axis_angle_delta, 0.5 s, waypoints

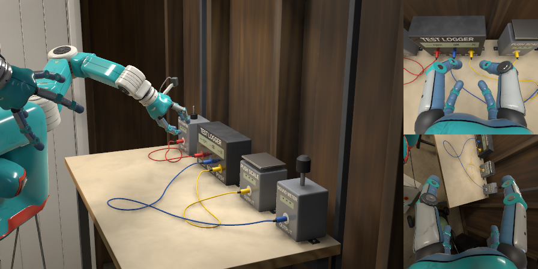R 322 -82 396, 26 74 -62, 97 -18 18, 126, tips 0 -73 123, 72 0 123, 0 72 123, -72 0 123. L 355 567 210, 55 46 -69, 83 -24 50, 46, tips 0 30 123, 29 0 123, 0 -30 123, -29 0 123. Base. Camera 901 -953 632, -29 92 -27, 95 30 0

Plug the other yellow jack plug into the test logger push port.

done
